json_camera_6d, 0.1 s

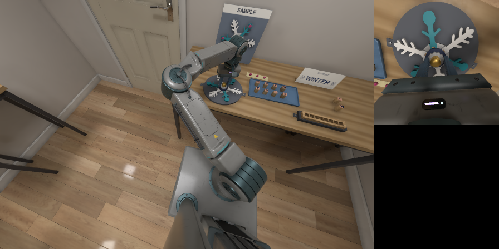R 222 -243 750, 0 46 89, -100 5 -2, 38. Base. Head 14 63. Camera 1407, 0 -45 -89
{"arm": {"position": [0.222, -0.243, 0.750], "rotation": [0.053, 0.887, -0.459, -0.999, 0.048, -0.021], "gripper": 0.038}, "base": [0.000, 0.000, 0.000], "head": [0.248, 1.099]}

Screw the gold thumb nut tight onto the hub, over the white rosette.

{"arm": {"position": [0.222, -0.246, 0.746], "rotation": [0.052, 0.887, -0.459, -0.999, 0.048, -0.021], "gripper": 0.038}, "base": [0.000, 0.000, 0.000], "head": [0.248, 1.099]}
